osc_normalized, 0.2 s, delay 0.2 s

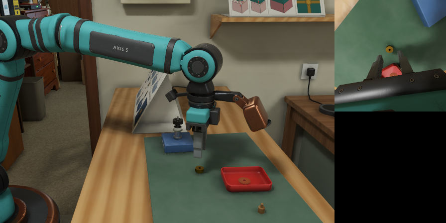R 862 -133 77, 1 0 -100, 16 99 0, 37. Base. Camera 901 -863 450, -16 92 -35, 99 17 0

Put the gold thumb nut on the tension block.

[0.000, 0.000, 0.000, 0.000, 0.000, 0.000, 0.33, 0.000, 0.000, 0.000]
